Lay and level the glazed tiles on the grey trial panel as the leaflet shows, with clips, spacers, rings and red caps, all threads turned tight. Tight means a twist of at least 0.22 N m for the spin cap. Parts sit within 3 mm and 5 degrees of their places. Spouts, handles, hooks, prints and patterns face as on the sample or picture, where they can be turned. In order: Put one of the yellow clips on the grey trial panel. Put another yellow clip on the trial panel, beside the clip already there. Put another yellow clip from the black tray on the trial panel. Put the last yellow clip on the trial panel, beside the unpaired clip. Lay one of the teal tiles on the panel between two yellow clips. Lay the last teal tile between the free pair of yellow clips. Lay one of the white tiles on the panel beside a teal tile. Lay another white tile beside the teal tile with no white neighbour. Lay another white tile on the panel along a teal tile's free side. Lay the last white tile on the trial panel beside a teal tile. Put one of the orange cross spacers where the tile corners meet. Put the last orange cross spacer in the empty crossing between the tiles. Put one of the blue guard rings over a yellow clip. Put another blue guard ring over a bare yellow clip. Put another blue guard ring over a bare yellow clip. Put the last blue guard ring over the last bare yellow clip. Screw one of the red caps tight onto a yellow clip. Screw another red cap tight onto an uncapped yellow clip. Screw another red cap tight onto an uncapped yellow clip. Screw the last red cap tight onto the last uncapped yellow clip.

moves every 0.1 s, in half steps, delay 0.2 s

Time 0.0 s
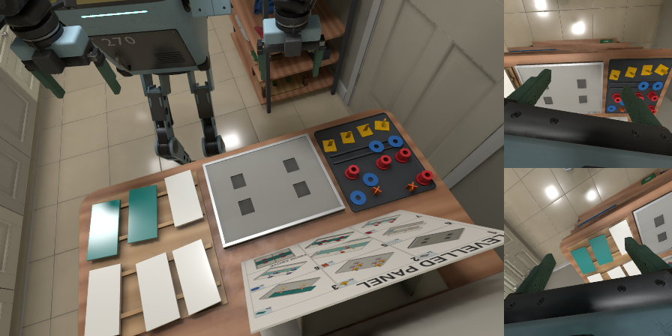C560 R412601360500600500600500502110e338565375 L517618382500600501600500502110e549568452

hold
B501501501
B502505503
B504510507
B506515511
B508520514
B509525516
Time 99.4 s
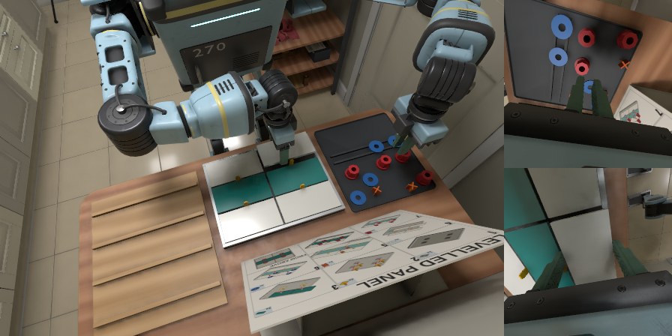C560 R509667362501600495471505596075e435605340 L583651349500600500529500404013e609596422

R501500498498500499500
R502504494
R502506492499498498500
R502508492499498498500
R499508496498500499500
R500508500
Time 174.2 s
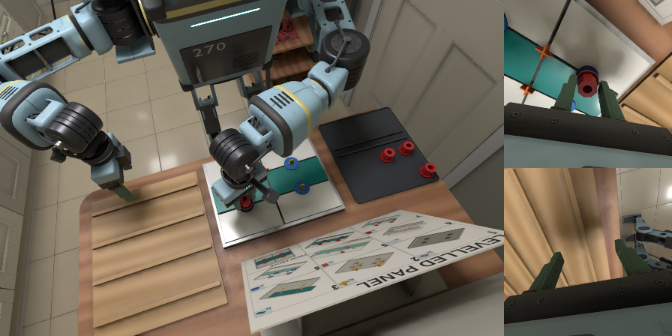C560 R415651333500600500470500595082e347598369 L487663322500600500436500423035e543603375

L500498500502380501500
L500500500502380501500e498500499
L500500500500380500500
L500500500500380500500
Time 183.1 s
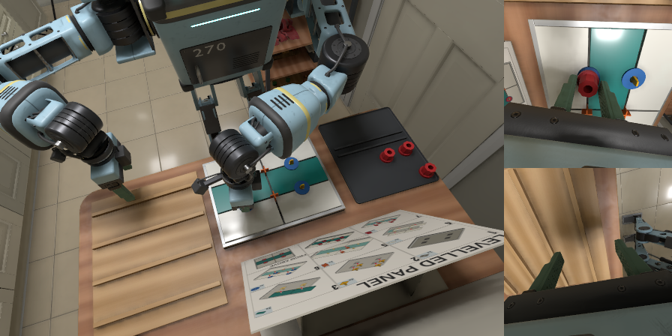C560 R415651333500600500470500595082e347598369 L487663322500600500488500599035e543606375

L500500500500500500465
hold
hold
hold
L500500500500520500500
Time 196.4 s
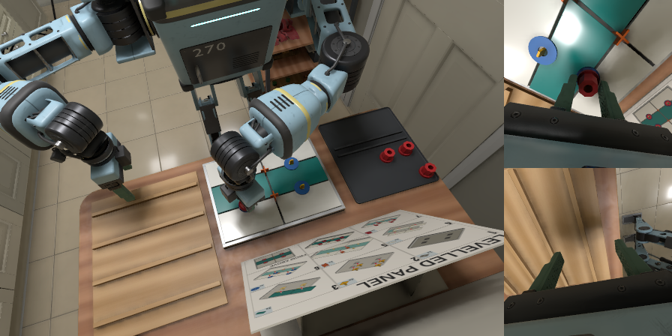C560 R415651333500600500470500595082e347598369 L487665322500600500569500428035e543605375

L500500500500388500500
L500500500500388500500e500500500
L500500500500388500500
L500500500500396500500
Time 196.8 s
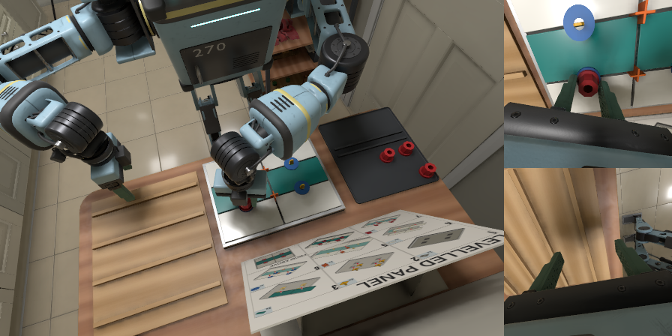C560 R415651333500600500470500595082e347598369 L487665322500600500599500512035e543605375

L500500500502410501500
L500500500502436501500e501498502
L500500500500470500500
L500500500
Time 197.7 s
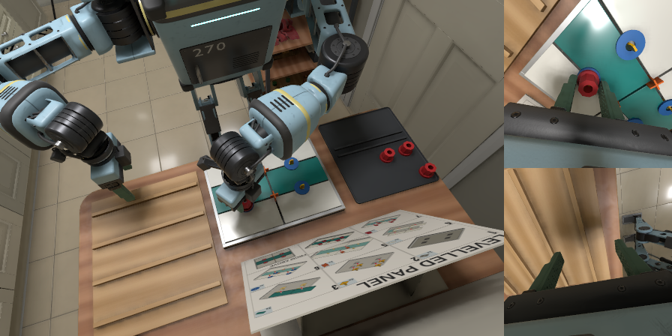C560 R415651333500600500470500595082e347598369 L487665322500600500562499579035e543605375

hold
hold
L500500500500506500500
L500500500500534500500
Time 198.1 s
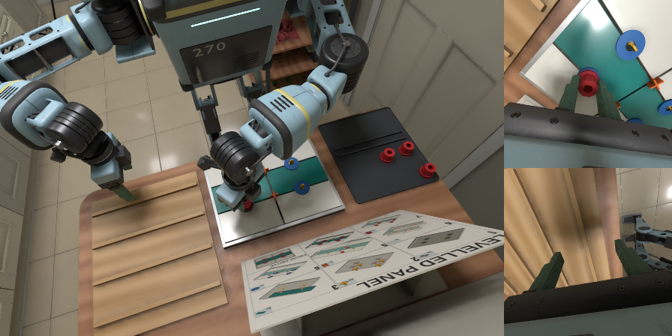C560 R415651333500600500470500595082e347598369 L487665322500600500562499579028e543605375

L500500500500568500500
L500500500500596500500
L500500500500612500500e502494501
L500500500500618500500
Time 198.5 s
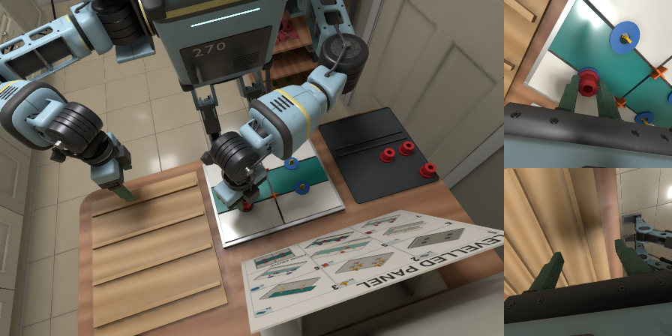C560 R415651333500600500470500595082e347598369 L487665322500600500585499553028e543606375

L500500500498620499500
L500500500498622499500e502496501
L500502500500622500500
L500502500500620500500
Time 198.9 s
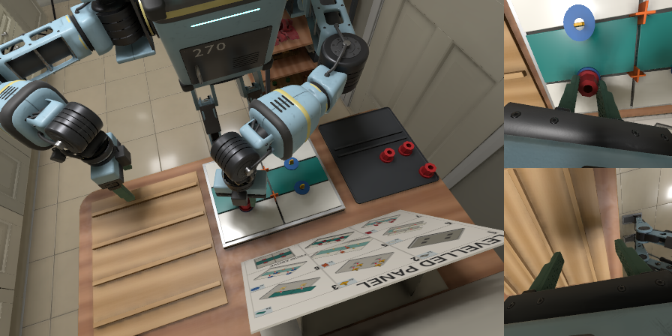C560 R415651333500600500470500595082e347598369 L487665322500600500595500469028e543605375

L500500500498620499500e499496498
L500500500498620499500
L500502500500620500500
L500502500500620500500e500496500
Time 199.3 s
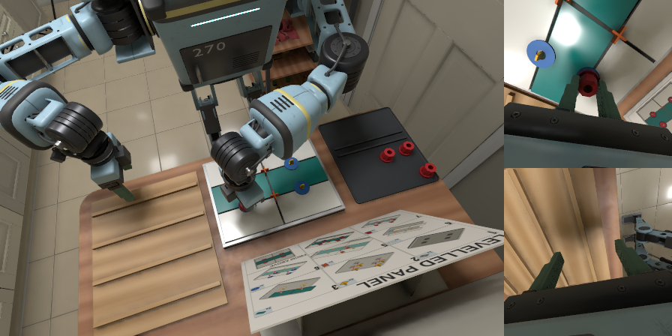C560 R415651333500600500470500595082e347598369 L487665322500600500546500411028e543605375

L500500500498620499500
L500502500498622499500
L500502500500618500500e500498500
L500502500500608500500
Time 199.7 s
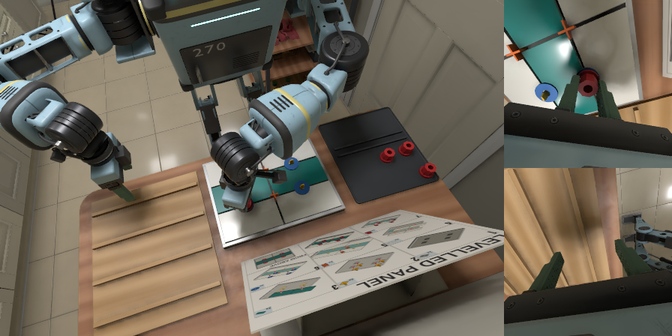C560 R415651333500600500470500595082e347598369 L487665322500600500451500413028e543604375

L500502500498590499500
L500500500498554501500
L500500500499522502500
hold
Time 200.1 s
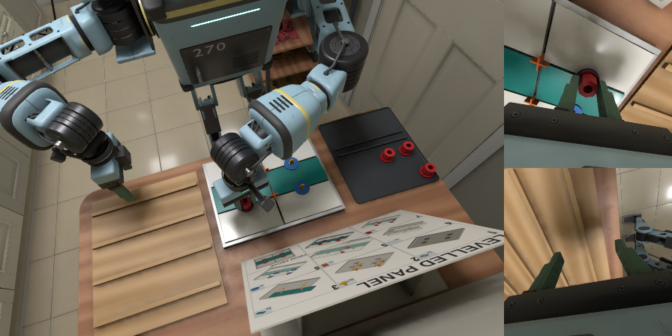C560 R415651333500600500470500595082e347598369 L487665322501600500406501466029e543604375

hold
L500500500500514500500
L500500500500528500500
L500500500498536499500
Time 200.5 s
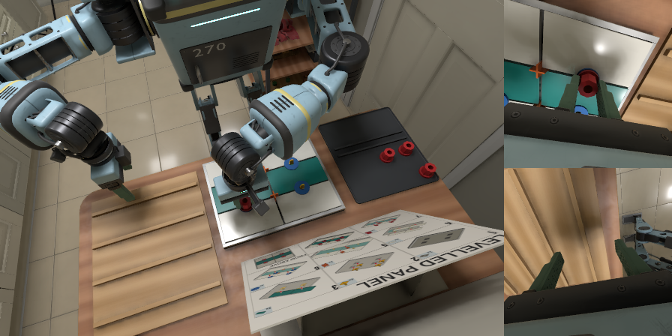C560 R415651333500600500470500595082e347598369 L488665322500600500404500471028e543604375

L500500500498534499500
L500500500499524502500
hold
hold
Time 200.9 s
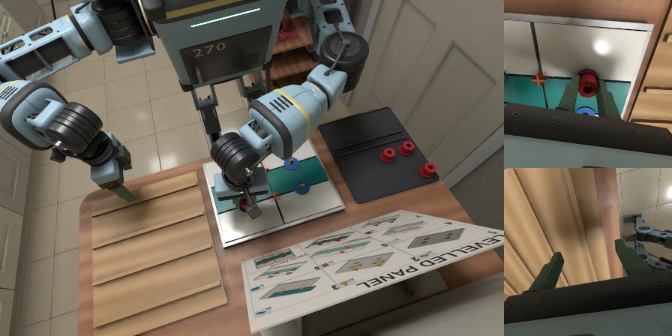C560 R415651333500600500470500595082e347598369 L488665322501600500401501490028e543604375

L500500500500504500500
hold
hold
L500500500500502500510
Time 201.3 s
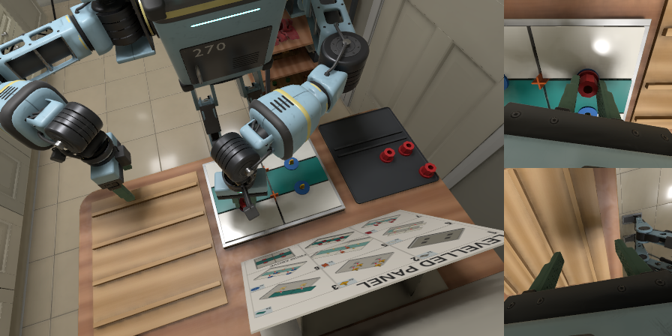C560 R415651333500600500470500595082e347598369 L488665322500600500400500494028e543605375

L500500500500502500508
hold
hold
hold
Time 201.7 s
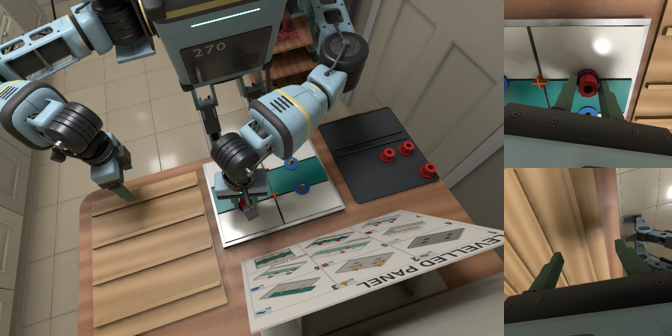C560 R415651333500600500470500595082e347598369 L488665322500600500400500495036e543605375

hold
L500492500e502488501
L500482500
L504466501500498500500
L511458505500492500503
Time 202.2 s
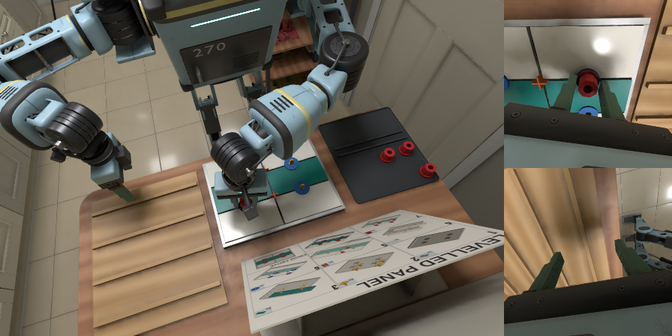C560 R415651333500600500470500595082e347598369 L488665322500600500400500495036e543604375

L534460512500476500500
L558472521500460500500
L583484528500444500500e588488521
L598492535500432500500e599490531
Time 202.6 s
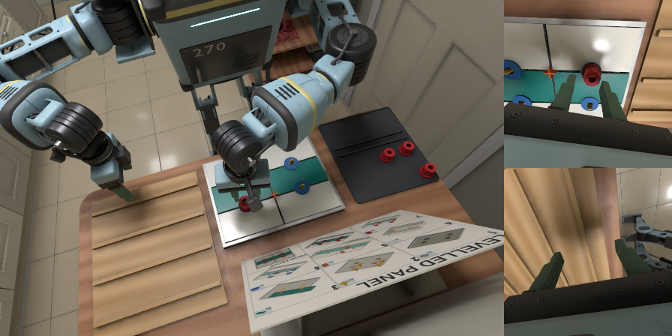C560 R415651333500600500470500595082e347598369 L492656324500600500401500483039e551599376

L603496538502428501500e601494539
L602498538502428501500e596498544
L602498536502428501500e588496548
L602500536502428501500
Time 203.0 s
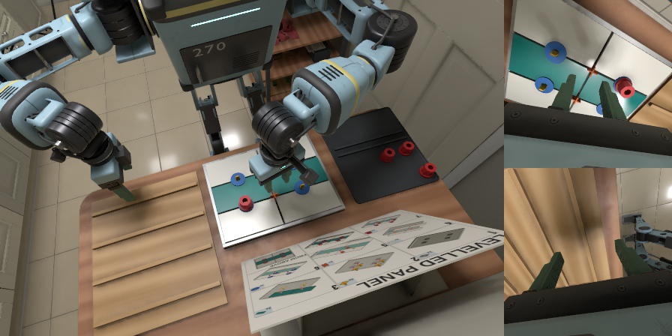C560 R415651333500600500470500595082e347598369 L513654331500600500421500439039e573597384

L602498536500428500500
L602506538500428500500
L602510536500428500500
L602518536502430501500e562504566
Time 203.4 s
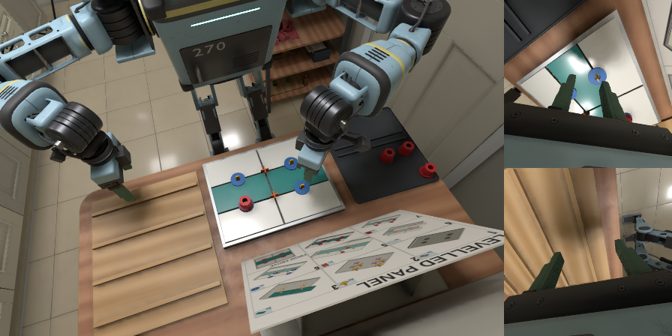C560 R415651333500600500470500595082e347598369 L535654339500600499464499407039e590598397

L600520535502430501500e557502569
L600520535500430500500e551506569
L600520535500430500500e546508572
L600522535502430501500e540508570
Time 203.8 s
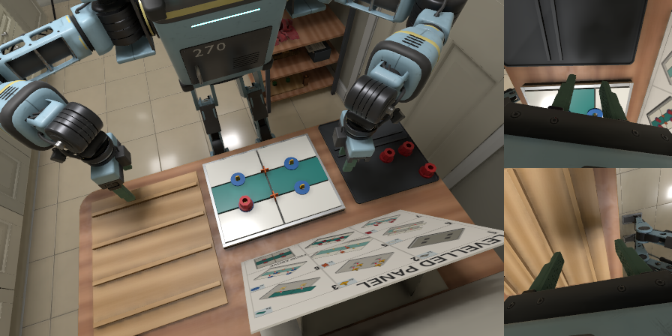C560 R415651333500600500470500595082e347598369 L557658347500600500516500401039e603599412

L596520534502432501500e533506566
L589518532500438500500
L564512523500454500500
L542510514500472500500
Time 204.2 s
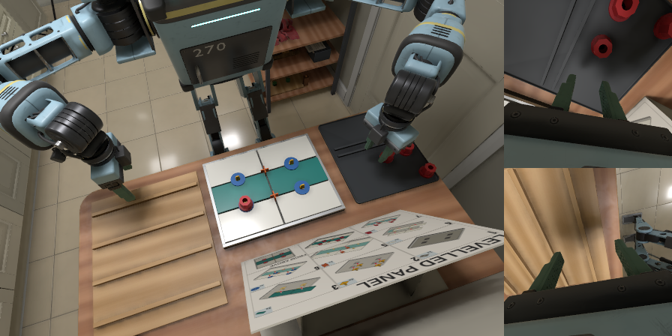C560 R415651333500600500470500595082e347598369 L575662354500600500557500418039e609600423

L519504506500486500500
hold
hold
L500506500
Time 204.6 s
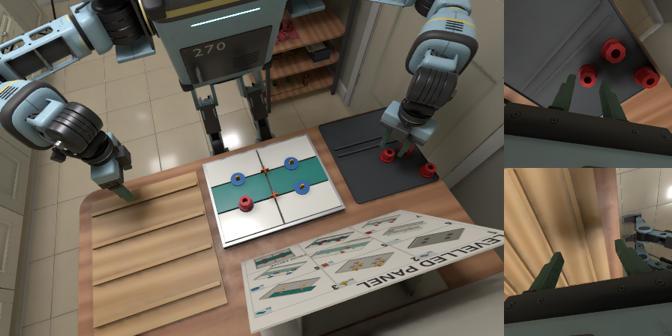C560 R415651333500600500470500595082e347598369 L585664357500600500576500435039e612601430

L500514500
L498526499
L499534498
L501528498500498500500
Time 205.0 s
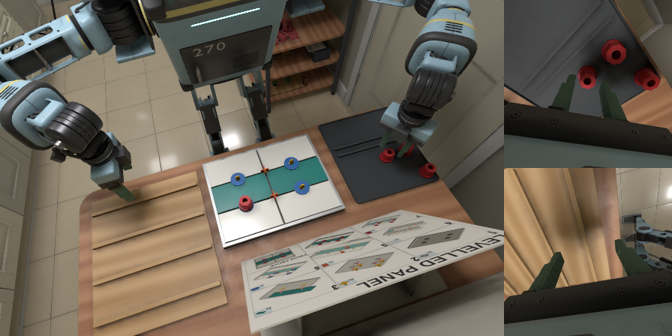C560 R415651333500600500470500595082e347598369 L585666357500600500576500435039e612603429

L500516500
L500506500
hold
hold
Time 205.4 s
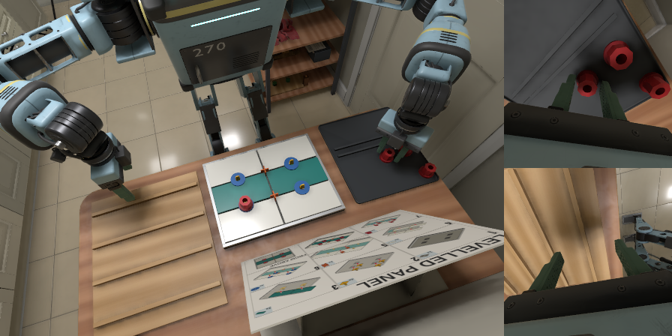C560 R415651333500600500470500595082e347598369 L585671357500600500576500435039e611604429

L500500500500500500461
hold
hold
hold
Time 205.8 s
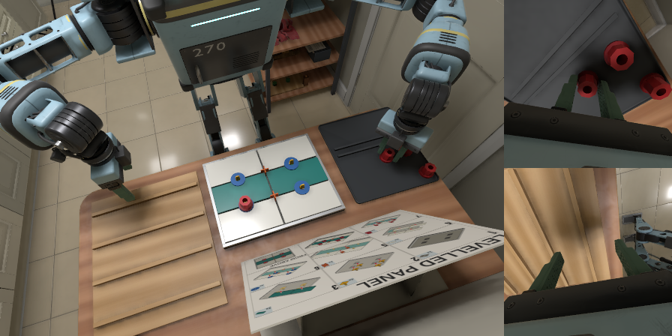C560 R415651333500600500470500595082e347598369 L585671357500600500576500435028e611604429

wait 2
L500490500
L498476499
L494460500500498500500
L486450498500490500500e501476498
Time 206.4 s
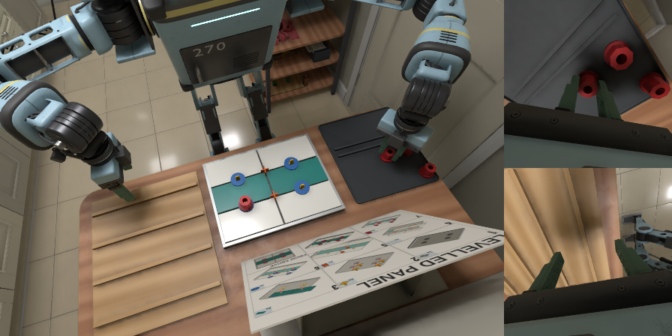C560 R415651333500600500470500595082e347598369 L585669357500600500576500436028e611604429

L460456495500474500500
L430468490502456501500
L406482486502442501500
L392490484500432500500
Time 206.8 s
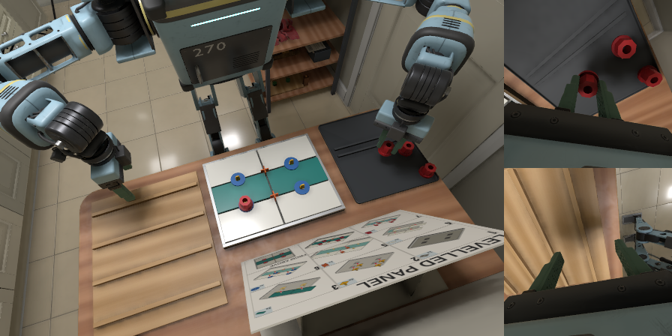C560 R415651333500600500470500595082e347598369 L579661356500600499584500447028e611600428

L388494484500428500500e465496434
L388494482499428502500e459494432
L387492482501428502500e450496427
L387492482501426502500e444498428
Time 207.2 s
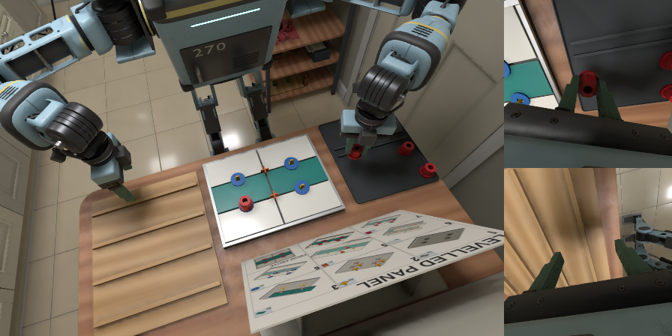C560 R415651333500600500470500595082e347598369 L554658352501600500600499500028e603599411

L388496482499426502500e442500433
L390498483499428502500e437502436
L388500482499428502500e429504436
L388502482500428500500e422504438
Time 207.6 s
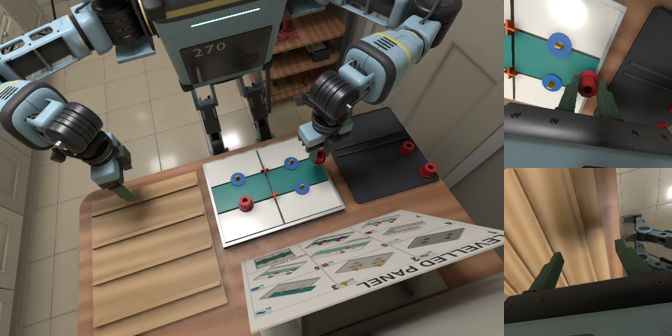C560 R415651333500600500470500595082e347598369 L529657348500600500586500551028e590599396

L388502482500426500500e417504443
L388504484499426502500e414504450
L388504484499428502500
L390504483500430500500
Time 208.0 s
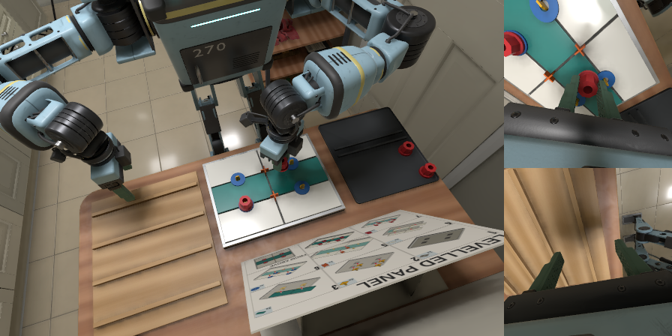C560 R415651333500600500470500595082e347598369 L505658345500600500547500588028e571600384

L404506485500438500500
L422508488499448502500
L454508493499468502500
L480508496500486500500
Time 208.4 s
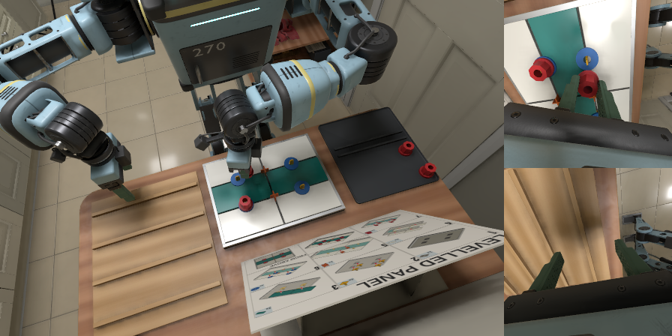C560 R415651333500600500470500595082e347598369 L486659342501600501508499600028e556601378

hold
hold
hold
hold
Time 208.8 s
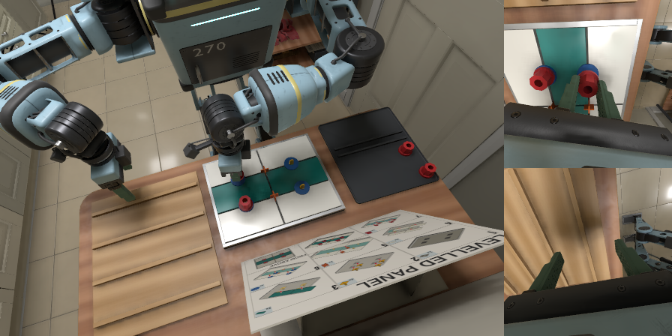C560 R415651333500600500470500595082e347598369 L482660341500600501497500600028e550603376

hold
L502500501
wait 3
L498502499
L498506499498498499500
L498510499
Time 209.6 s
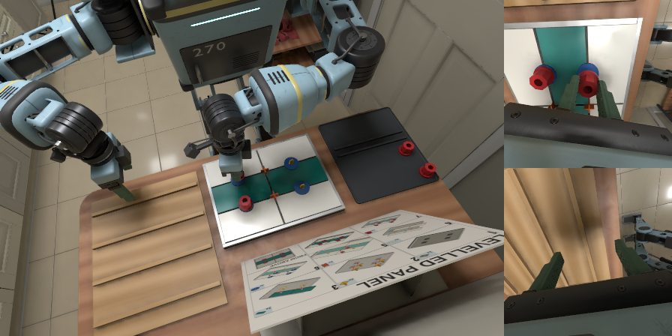C560 R415651333500600500470500595082e347598369 L482660341500600501497499600028e550603376

L498512499
L498510499
L500506500
L500506500499500502500
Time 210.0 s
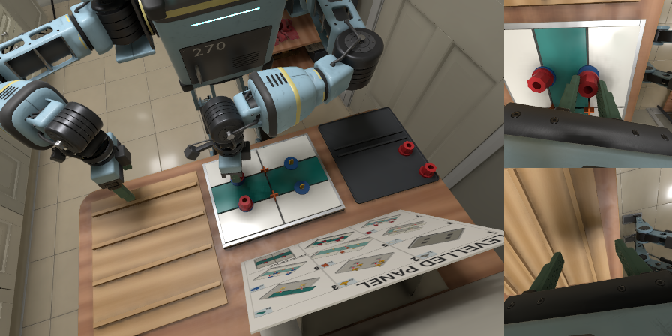C560 R415651333500600500470500595082e347598369 L482662341501600500496500600028e550604376

hold
hold
L500506500
L500506500500518500500e502494501
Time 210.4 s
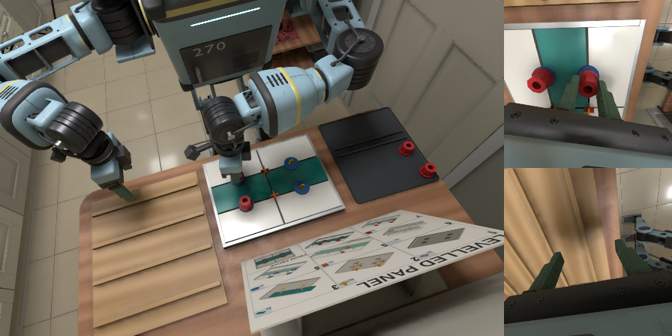C560 R415651333500600500470500595082e347598369 L482662341500600500496500600028e550604376

L500506500500550500500
L500506500500580500500
L500506500498602499500
L500506500498614499500e501496498
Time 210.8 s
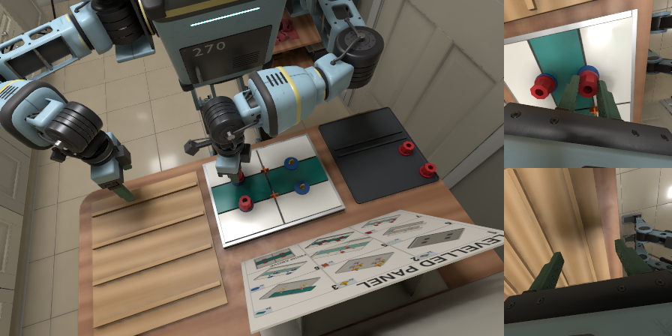C560 R415651333500600500470500595082e347598369 L482662341500600500528500596028e550603376

L501506498500616500500
L501506498500616500500
L501506498498616499500e500498500
L501506498498618499500
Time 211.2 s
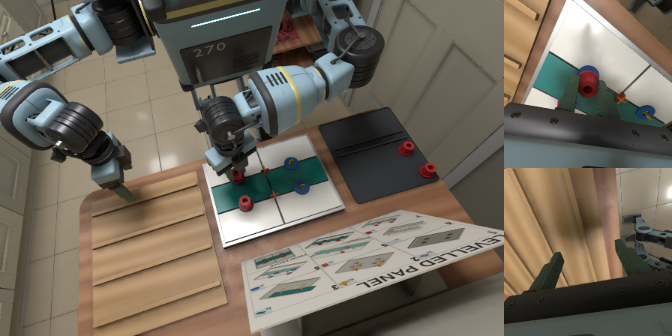C560 R415651333500600500470500595082e347598369 L482662341500600500590500543028e550603376

L501506498498618499500
L501506498500616500500e500498500
L499506498500616500500
L498506499498616499500
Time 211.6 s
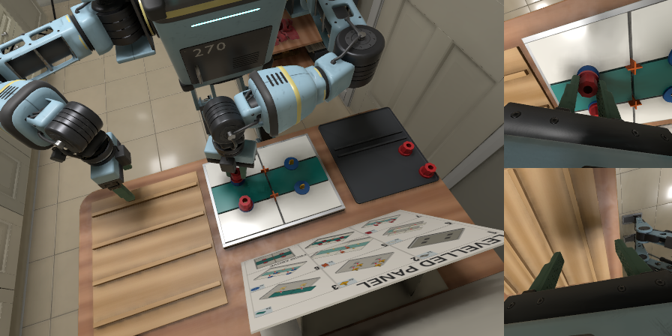C560 R415651333500600500470500595082e347598369 L482662341500600500592500461028e550602376

L498506499498616499500e500498500
L498506499498616499500
L498506499500618500500
L498506499500618500500e502500501
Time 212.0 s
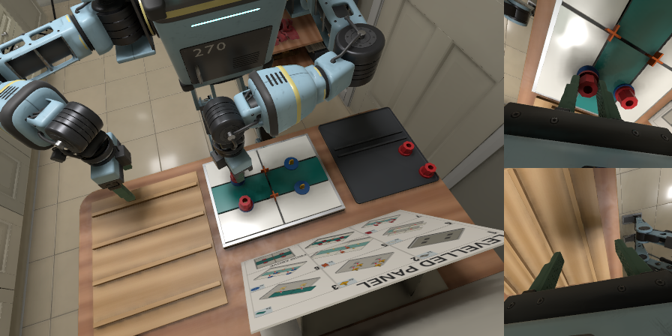C560 R415651333500600500470500595082e347598369 L482662341501600500532499405028e550601376

L498506499500616500500
L498506499498616499500
L499506502498618499500e502498501
L499506502500618500500
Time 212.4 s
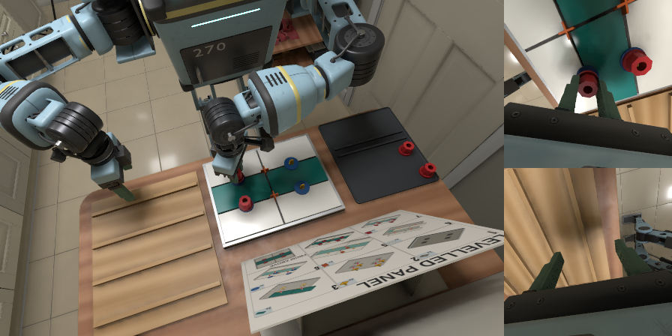C560 R415651333500600500470500595082e347598369 L482662341501600500449500414028e550601376

L499506502500616500500
L499506502500616500500e500500500
L499506502500616500500
L499506502500618500500
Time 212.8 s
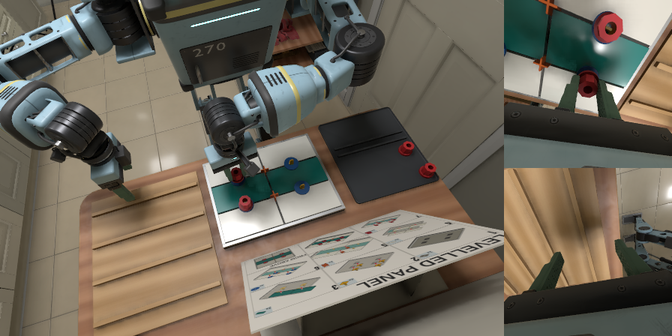C560 R415651333500600500470500595082e347598369 L482662341500600500402500481028e550601376

L499506502498618499500e502500501
L501506502498610499500
L501506502500596500500
L502504501500568500500
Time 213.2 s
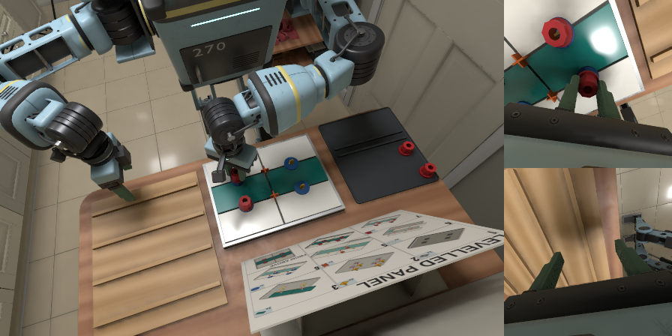C560 R415651333500600500470500595082e347598369 L482662341500600499420501560028e550600376

L502504501500532500500
hold
hold
L502504501500500500510
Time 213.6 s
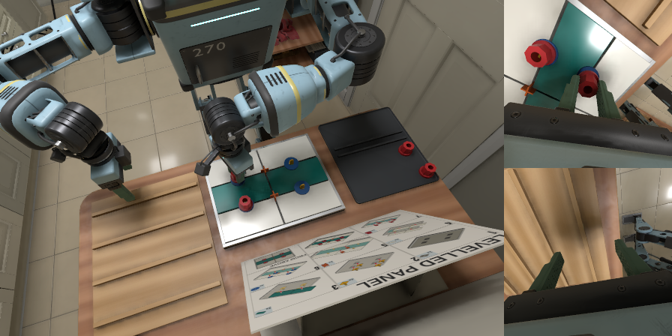C560 R415651333500600500470500595082e347598369 L482662341500600500442500581028e550601376

L502504501500500500507
hold
hold
L500500500500496500500
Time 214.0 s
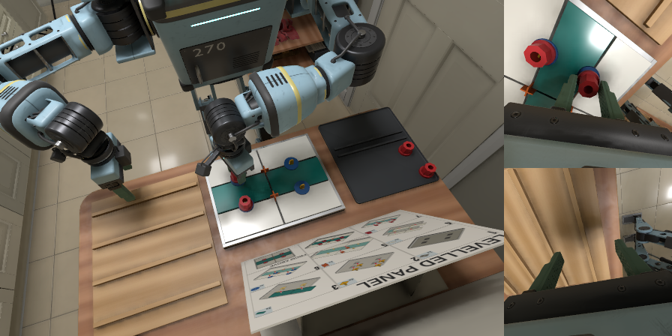C560 R415651333500600500470500595082e347598369 L482663341500600500442500581035e550601376

L500500500500466500500
L500500500500432500500e498496499
L500500500502404501500
L498500499502388501500
L500500500500382500500e500498500
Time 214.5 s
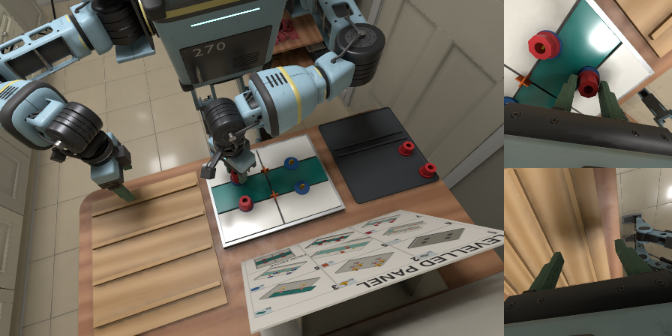C560 R415651333500600500470500595082e347598369 L482663341500600499418500557035e550601376

L500500500500380500500
L500500500500380500500
L500500500501380502500e502500501
L500500500501380502500
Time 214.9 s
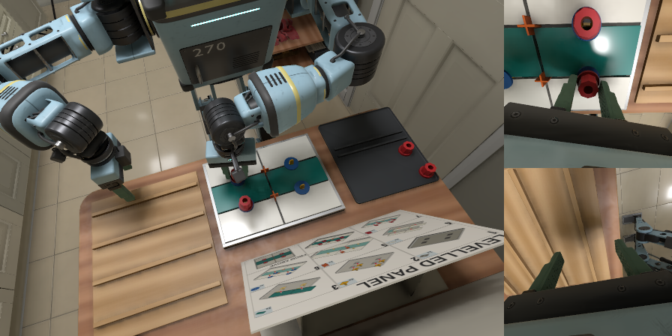C560 R415651333500600500470500595082e347598369 L482663341500600500404500474035e550601376

L500498500502380501500
L499500502502380501500e500500500
L500500500500382500500
L500500500500380500500
